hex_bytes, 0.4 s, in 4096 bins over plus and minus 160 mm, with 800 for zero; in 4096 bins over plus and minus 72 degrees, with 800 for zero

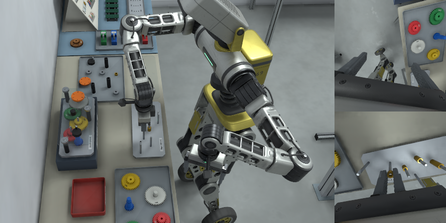R -33 1312 1045, 0 100 0, -10 0 99, 15. L 179 1169 734, 0 100 0, -95 0 33, 110. Base. Camera 2261, 4 76 65, 100 -5 0

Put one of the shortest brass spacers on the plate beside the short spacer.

805809837800800800FFF800800800800800800000800800800
